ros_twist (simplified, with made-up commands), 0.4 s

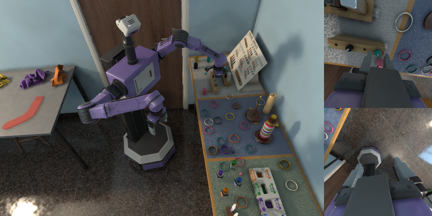R 450 -270 313, 0 0 -100, 0 -100 0, 94. L 470 402 108, 0 0 -100, 60 -80 0, 36. Base. Camera 925 -753 1263, -43 48 -77, 80 59 -9

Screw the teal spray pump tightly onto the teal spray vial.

right_twist: {linear: {x: 0.000, y: 0.000, z: 0.000}, angular: {x: 0.00, y: 0.00, z: 0.00}}
right_gripper: {position: 0.094}
left_twist: {linear: {x: -0.001, y: 0.000, z: -0.035}, angular: {x: 0.00, y: 0.00, z: 0.00}}
left_gripper: {position: 0.036}
cmd_vel: {linear: {x: 0.000, y: 0.000}, angular: {z: 0.000}}
